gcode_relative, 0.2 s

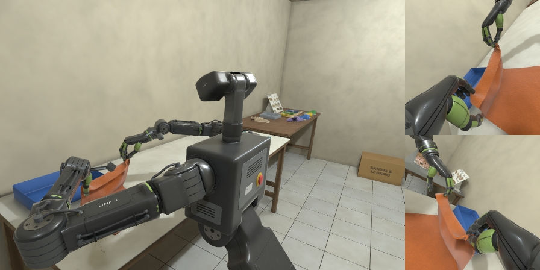R 572 -29 1003, 23 30 -93, 54 75 37, 0, tips 13 47 122, 23 57 126, 3 57 126, -13 49 122, -27 51 109. L 522 209 966, 29 -18 -94, -79 51 -34, 50, tips 15 -15 124, 21 -79 125, 4 -80 125, -13 -80 122, -28 -82 109. Base. Camera -318 694 1438, 53 -81 -27, -83 -56 5

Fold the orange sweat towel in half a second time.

T1 G91 G1 X-18.5 Y-2.5 Z-7.5 A-1.4 B0.9 C1.7 S0.0
T2 G91 G1 X-16.3 Y-1.8 Z-6.1 A0.4 B0.9 C-0.3 S49.7
